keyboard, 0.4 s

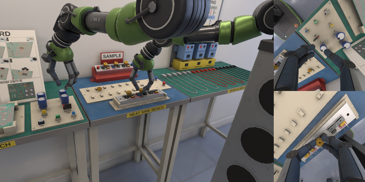R 44 332 723, 1 100 0, 98 -1 -19, 12, tips 0 -16 146, 12 13 146, -12 14 146. L -249 280 606, 0 100 0, -96 0 27, 24, tips 0 21 146, 12 -20 147, -12 -20 146. Base. Camera 392, 3 43 90, 100 -7 0

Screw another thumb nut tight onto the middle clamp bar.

R> q1 x2 thumb 0 -6 2 L> x1
